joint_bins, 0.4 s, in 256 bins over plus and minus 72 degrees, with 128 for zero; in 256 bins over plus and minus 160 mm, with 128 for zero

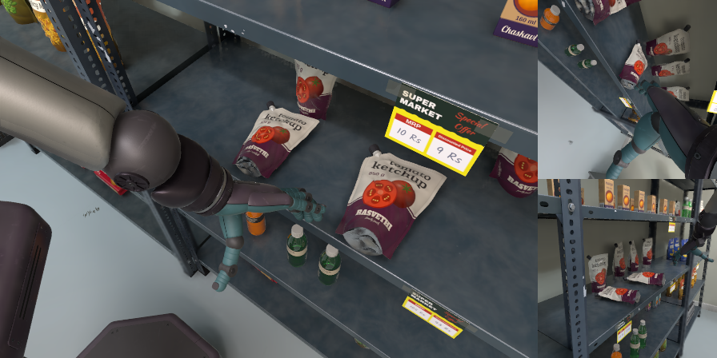R joints 97 15 1 121 8 8 -67, 1 -445 1092, -52 -18 -84, 64 -73 -24, 96, tips 15 -36 106, 21 129 107, 4 130 108, -13 131 105, -31 124 85. Torso joints 798. Camera -241 -441 1583, 60 -4 -80, -12 -99 -5

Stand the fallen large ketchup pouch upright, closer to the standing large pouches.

125 134 131 141 138 81 156 255 128 128 128 128 128 128 128 128 128 128 128 128 128 128 128 128
